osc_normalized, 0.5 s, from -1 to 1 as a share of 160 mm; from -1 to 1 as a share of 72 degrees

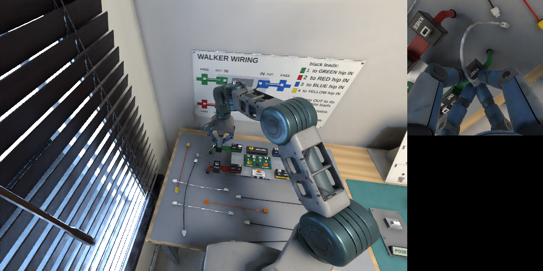R 592 211 127, 0 0 -100, 100 4 0, 17, tips 0 -22 158, 19 0 160, 0 14 158, -9 0 156. Base. Camera 17 178 805, 65 13 -75, 19 -98 0

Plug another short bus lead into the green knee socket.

[-0.061, -0.001, -0.047, 0.000, 0.000, 0.000, 0.98, 0.000, 0.000, 0.000, 0.000, 0.000, 0.000, 0.000, 0.000, 0.000, 0.000, 0.000, 0.000, 0.000, 0.000, 0.000]
